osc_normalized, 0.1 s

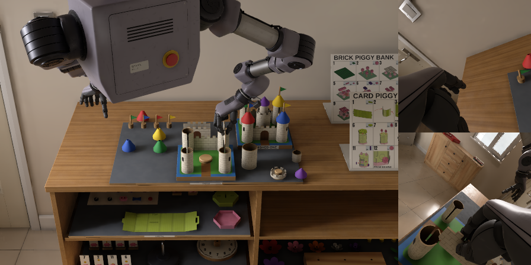R 236 -434 167, 3 5 -100, 41 91 6, 0, tips 15 40 124, 21 53 125, 5 52 125, -12 43 56, -28 40 51. L 615 -96 184, 0 0 -100, -100 0 0, 96, tips 15 12 123, 26 -105 124, 5 -106 125, -16 -106 122, -40 -102 103. Base. Camera -1261 559 1251, 74 -43 -52, -51 -86 -1

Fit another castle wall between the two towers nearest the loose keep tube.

[-0.001, 0.002, -0.049, 0.000, 0.000, 0.000, 0.99, 0.000, 0.000, 0.000, 0.000, 0.000, 0.000, 0.000, 0.000, 0.000, 0.000, 0.000, 0.000, 0.000, 0.000, 0.000, 0.000, 0.000, 0.000, 0.000, 0.000, 0.000, -1.00, 0.000, 0.000, 0.000, 0.000, 0.000, 0.000, 0.000, 0.000, 0.000, 0.000, 0.000, 0.000, 0.000, 0.000, 0.000, 0.000, 0.000, 0.000]
